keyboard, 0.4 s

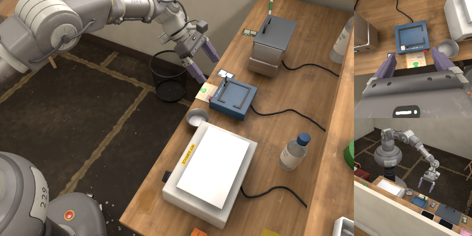R 90 600 625, 59 74 -32, -47 0 -88, 94. Camera 715, -1 81 59, 100 1 0

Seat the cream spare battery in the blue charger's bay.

> f26 s1
